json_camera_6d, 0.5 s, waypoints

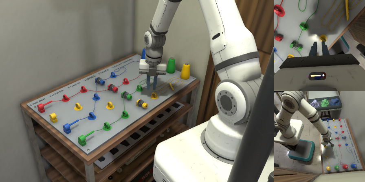R 64 -20 1111, -3 84 55, 100 7 -4, 16. Base. Camera 649, 2 -84 -55
{"arm": {"position": [0.064, -0.020, 1.111], "rotation": [0.073, -0.544, 0.836, 0.997, 0.066, -0.044], "gripper": 0.016}, "base": [0.000, 0.000, 0.000]}

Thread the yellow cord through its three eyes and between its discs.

{"arm": {"position": [0.161, -0.061, 1.222], "rotation": [-0.219, -0.541, 0.812, 0.975, -0.101, 0.196], "gripper": 0.016}, "base": [0.000, 0.000, 0.000]}
